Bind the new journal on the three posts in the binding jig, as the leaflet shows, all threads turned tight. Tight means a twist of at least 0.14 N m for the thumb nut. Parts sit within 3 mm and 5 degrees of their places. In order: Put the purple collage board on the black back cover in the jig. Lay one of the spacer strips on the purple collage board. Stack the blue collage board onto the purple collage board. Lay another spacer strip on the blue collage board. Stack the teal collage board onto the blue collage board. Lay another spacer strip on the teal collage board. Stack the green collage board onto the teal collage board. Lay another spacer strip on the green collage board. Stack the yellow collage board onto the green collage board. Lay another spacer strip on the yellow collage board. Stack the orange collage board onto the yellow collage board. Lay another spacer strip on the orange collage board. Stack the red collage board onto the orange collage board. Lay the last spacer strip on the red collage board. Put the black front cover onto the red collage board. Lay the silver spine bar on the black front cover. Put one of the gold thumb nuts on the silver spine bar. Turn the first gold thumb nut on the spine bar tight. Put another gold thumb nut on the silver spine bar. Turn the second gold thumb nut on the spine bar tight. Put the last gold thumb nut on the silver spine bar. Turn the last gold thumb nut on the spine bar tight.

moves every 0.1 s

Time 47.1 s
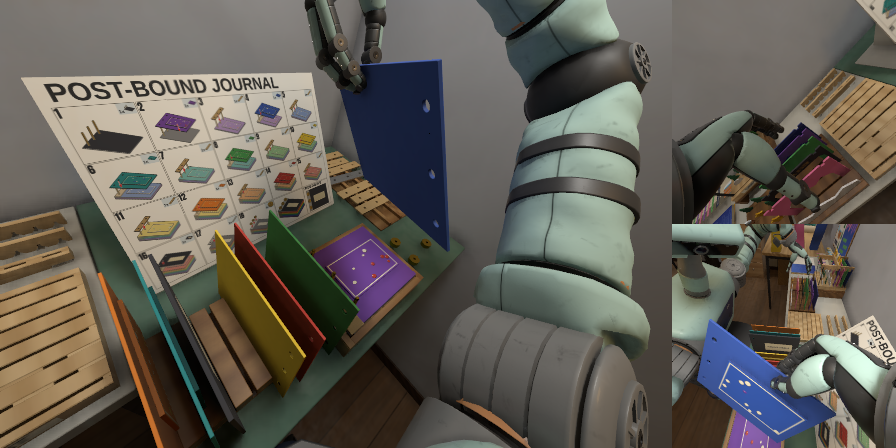C543 R510515315549577459414537465000t513536604i518546605m504546605e570505320 L403544232500600500567500426081t513510603i518411604m503410605e399523146 E456532

R511528515500511485500
R512530515500511484500
R512531515499512484500
R511531514499511485500
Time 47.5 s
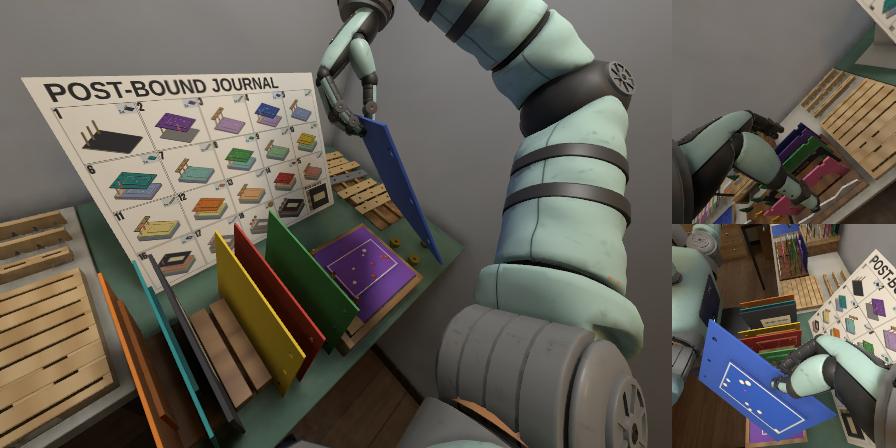C543 R515528322558563448420556479000t513536604i518546605m504546605e572509322 L403544232500600500567500426081t513510603i518411604m503410605e399523146 E456532

R512532513500511485500
R512533513500511485500
R512533512499511486500
R512532511499512485500e500506503
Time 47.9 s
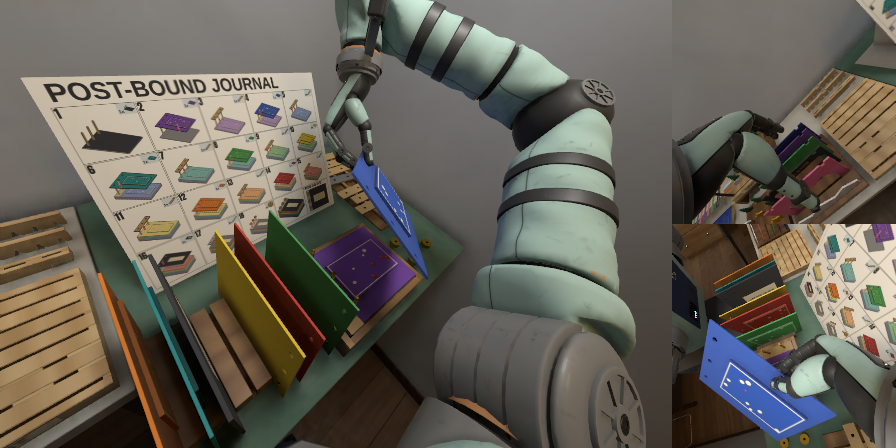C543 R521543327561548437432573490000t513536604i518546605m504546605e574513323 L403544232500600500567500426081t513510603i518411604m503410605e399523146 E456532

R512530511500512485500e498504503
R511529510500511485500
R511529509499511485500
R511527509499511485500
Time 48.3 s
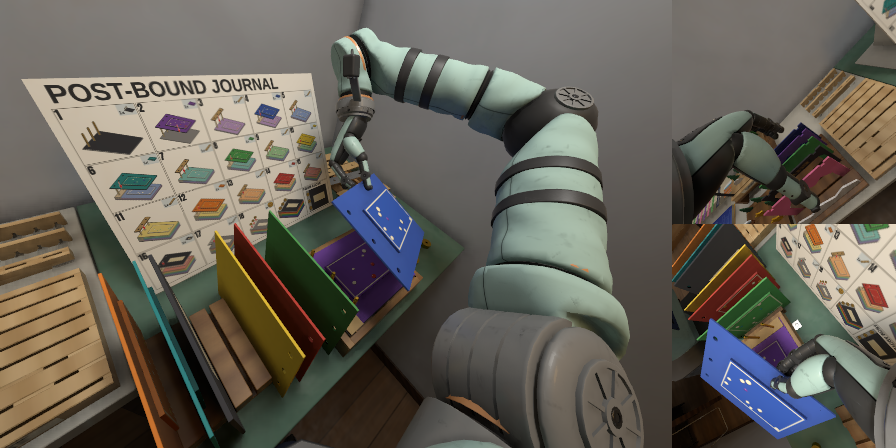C543 R525556332558532425451587499000t513536604i518546605m504546605e574516325 L403544232500600500567500426081t513510603i518411604m503410605e399523146 E456532

R510524508500511485500
R509521506500511486500
R508518504500511486500
R507514503500511486500
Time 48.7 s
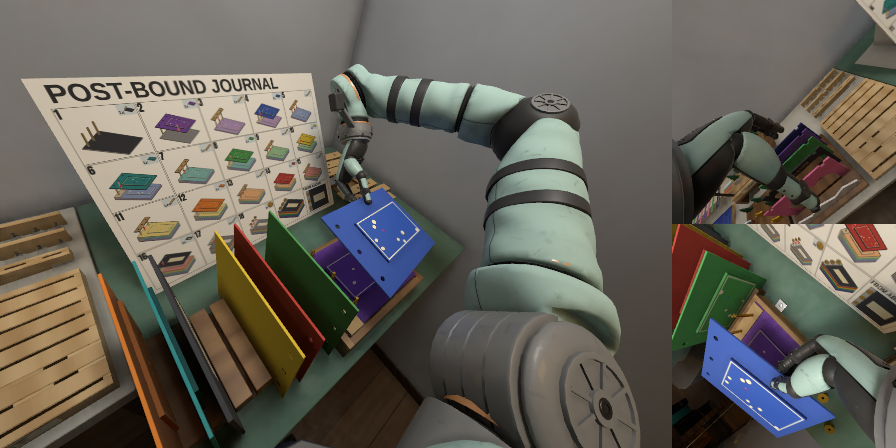C543 R529565334550520416471596505000t513536604i518546605m504546605e572519327 L403544232500600500567500426081t513510603i518411604m503410605e399523146 E456532

R505508501499508489500
R502503500499505493500
R501500499500503496500
hold
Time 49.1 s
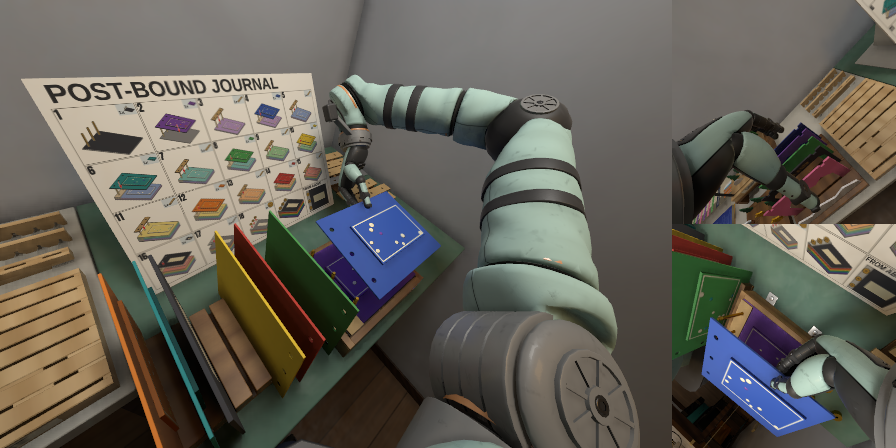C543 R529567334546514412482598506000t513536604i518546605m504546605e571520327 L403544232500600500567500426081t513510603i518411604m503410605e399523146 E456532

hold
hold
R495501495499500498500
R491504490498500496500
R489504488498500496500
